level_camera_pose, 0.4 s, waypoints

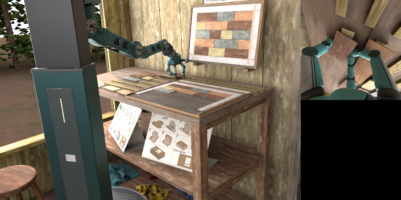R 129 441 1914, 5 98 20, -88 14 -46, 34, tips 0 -60 155, 7 4 145, -6 4 145. Base. Camera 452, -2 29 96, 100 8 0
R532610728505598520412514454034t500500500i500500500m500500500 B500500500

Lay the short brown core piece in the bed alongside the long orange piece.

R520602715503598521407511464019t500503501i497498499m503498498
